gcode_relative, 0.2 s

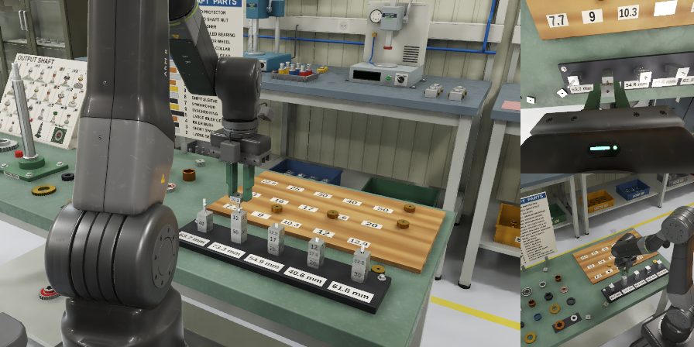R 433 62 107, 0 0 -100, -1 -100 0, 23. Base. Camera -254 -365 468, 81 45 -37, 50 -87 2

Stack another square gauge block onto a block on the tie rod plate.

G91 G1 X-0.2 Y0.0 Z-5.8 A0.0 B0.0 C0.0 S0.2
